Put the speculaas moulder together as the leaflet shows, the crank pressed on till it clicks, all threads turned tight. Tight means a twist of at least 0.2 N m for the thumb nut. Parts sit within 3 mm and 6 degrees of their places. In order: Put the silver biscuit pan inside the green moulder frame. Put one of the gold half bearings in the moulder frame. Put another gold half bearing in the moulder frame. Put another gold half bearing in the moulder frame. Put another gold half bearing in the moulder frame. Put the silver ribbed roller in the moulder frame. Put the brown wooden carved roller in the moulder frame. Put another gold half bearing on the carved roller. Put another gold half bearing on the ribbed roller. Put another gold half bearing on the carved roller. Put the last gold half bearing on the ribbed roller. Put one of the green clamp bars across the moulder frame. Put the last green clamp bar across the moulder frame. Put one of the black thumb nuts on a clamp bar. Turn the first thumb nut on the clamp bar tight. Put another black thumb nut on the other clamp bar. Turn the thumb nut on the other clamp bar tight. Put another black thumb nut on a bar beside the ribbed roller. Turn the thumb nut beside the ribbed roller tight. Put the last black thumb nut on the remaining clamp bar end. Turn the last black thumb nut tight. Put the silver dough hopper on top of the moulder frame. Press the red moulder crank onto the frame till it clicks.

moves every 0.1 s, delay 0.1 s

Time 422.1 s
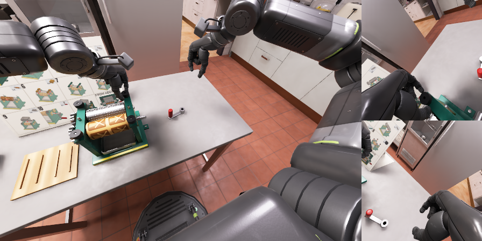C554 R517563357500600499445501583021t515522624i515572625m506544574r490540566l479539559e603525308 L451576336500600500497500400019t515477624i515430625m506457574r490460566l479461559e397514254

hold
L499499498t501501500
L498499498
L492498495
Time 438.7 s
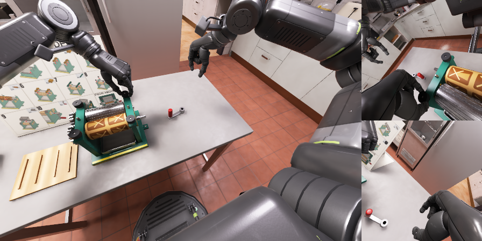C554 R517562357500600499445501583021t515522624i515572625m506544574r490540566l479539559e603525307 L451576335500600500401500513008t515467623i515433625m506455563r490457556l478458551e403540270

L500498498500508500500
L500498498500506501500
L500498498500505501500
L500498498501505500500
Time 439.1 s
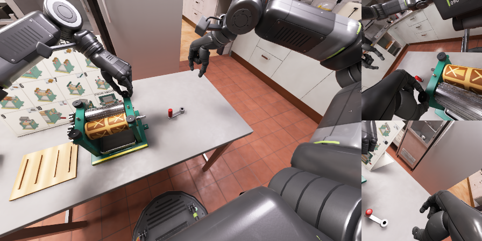C554 R517562357500600499445501583021t515522624i515572625m506544574r490540566l479539559e603525307 L451576335500600500402500522008t515467623i515433625m506455563r490457556l478458551e406540272

L500498498501506500500
L499498498500506500500
L500498498500506500500
L500498498500506500500t499461479
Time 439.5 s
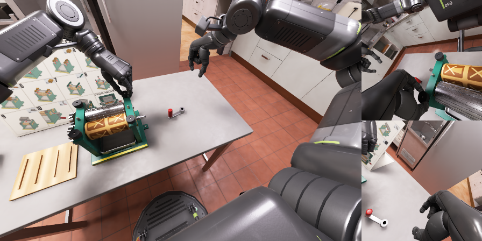C554 R517562357500600499445501583021t515522624i515572625m506544574r490540566l479539559e603525307 L451576335500600500404500529008t515467623i515433625m506455563r490457556l478458551e408540273

L500499498500499500500
hold
hold
hold
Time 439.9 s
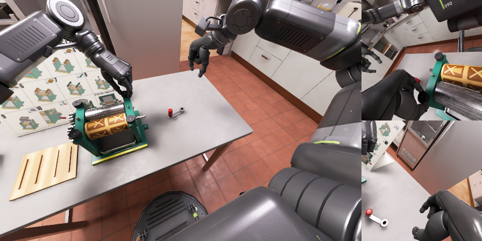C554 R517562357500600499445501583021t515522624i515572625m506544574r490540566l479539559e603525307 L451576335500600500404500528008t514467623i515433625m506455563r490457556l478458551e408541273

hold
Lt499475490i506535485
Lt500495499i501507499
Lt500501500i500499500
L498499499i500497500
Lt499500499i500498500
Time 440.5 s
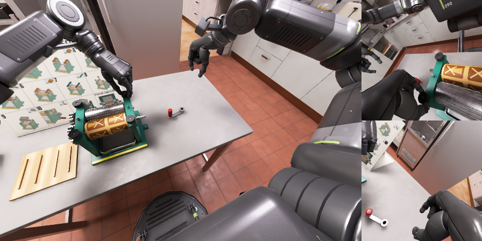C554 R517562357500600499445501583021t515522624i515572625m506544574r490540566l479539559e603525307 L451576335500600500404500528011t515470624i515433625m506455563r490457556l478458551e408541273

Lt499501500i500498500
Lt500509500i500495500m500501503r500501502l500501502
Li500494500m500501506r500501504l500501503
Lt501506501i500497500m500500507r500503505l501502506
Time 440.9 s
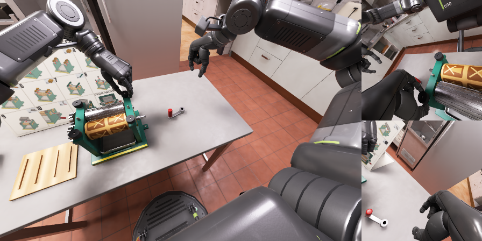C554 R517562357500600499445501583021t515522624i515572625m506544574r490540566l479539559e603525307 L451576335500600500404500529015t514472623i515429625m506456563r490458556l478458551e408541273

Li500501500m500500506r500501506l500501504
Li500503500m500500505l500500503
Lm500500504r500499503l500500502
Lr500500502
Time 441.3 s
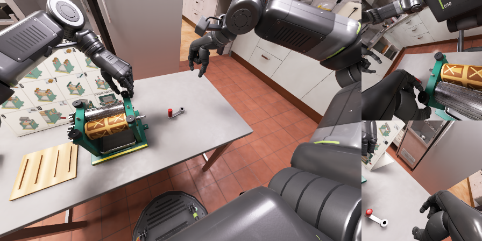C554 R517562357500600499445501583021t515522624i515572625m506544574r490540566l479539559e603525307 L451576335500600500404500529022t515478624i515427625m506456572r490460563l478460557e408541273

Lr500500502
Ll501500501
L500499498500498500500t500499500i500502500r500500501l501501501
L500499498500483500500t501495499i501505499
L500499498500463500500t500499500i500501500e466498478
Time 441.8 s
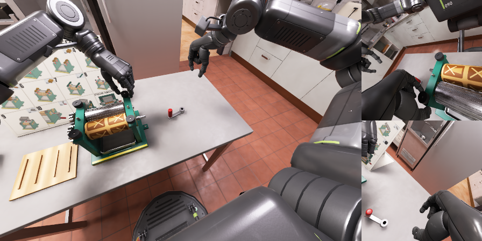C554 R517562357500600499445501583021t515522624i515572625m506544574r490540566l479539559e603525307 L451576335500600500403500526021t515478624i515429625m507456574r490460566l479461559e408541273

L499498498500450500500
L499498498500446500500
L500498498501447500500e471481469
L501498499501449499500e481470473
